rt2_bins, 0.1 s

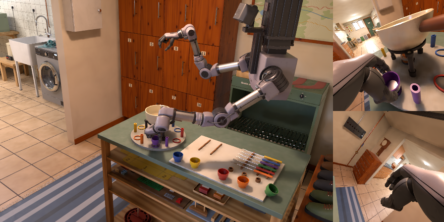R 644 -406 500, 46 -2 -89, 89 9 45, 30, tips 15 25 125, 22 69 125, 5 70 125, -11 40 66, -27 38 59. L 667 154 70, -12 -28 -95, -70 70 -12, 50, tips 15 -13 124, 23 -78 125, 5 -78 125, -12 -42 56, -28 -39 51. Base. Camera 617 1672 931, 0 -91 -41, -100 -1 3

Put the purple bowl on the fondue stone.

0 128 128 128 128 128 128 176 128 128 128 128 128 128 128 128 128 128 128 128 128 128 128 128 129 127 129 127 128 160 128 128 128 128 128 128 128 128 128 128 128 128 128 128 128 128 128 128
